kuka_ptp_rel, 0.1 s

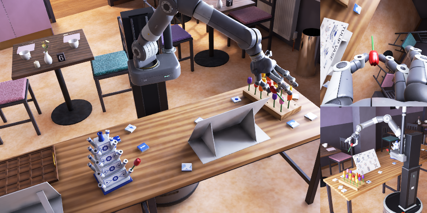R joints -34 33 12 82 -11 46 -8, 575 524 395, 23 39 -89, 73 53 42, 22, tips 0 -24 176, 30 94 176, 0 22 178, -30 96 176. Torso joints 816. Base. Camera 1730 -144 1296, -79 9 -60, 19 98 -10

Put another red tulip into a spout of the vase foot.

PTP_REL {A1 1.07, A2 -1.32, A3 -0.45, A4 1.62, A5 1.66, A6 -0.39, A7 2.12}
GRIP(7.9)
